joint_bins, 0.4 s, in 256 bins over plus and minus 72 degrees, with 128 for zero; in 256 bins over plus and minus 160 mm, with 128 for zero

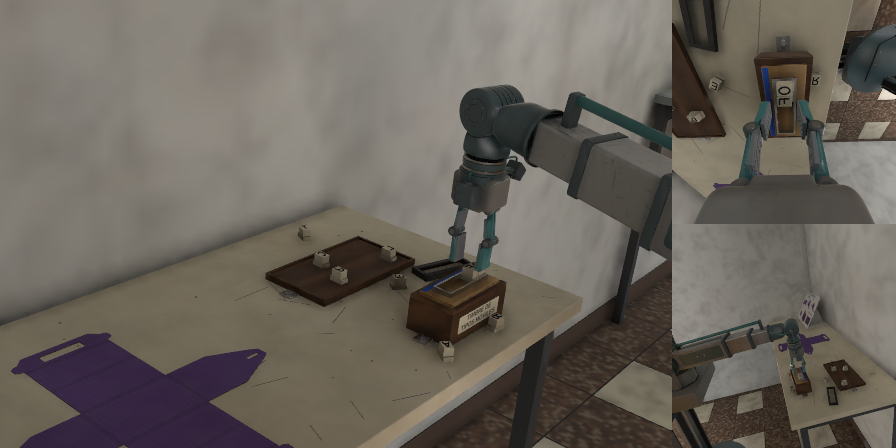R joints 11 97 100 61 0 -97 79, 657 -113 107, 1 0 -100, -100 -1 -1, 34. Torso joints 617. Base. Camera 19 989 659, 59 -71 -38, -75 -66 8

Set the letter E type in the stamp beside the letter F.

127 126 157 158 128 130 78 89 128 128 128 128
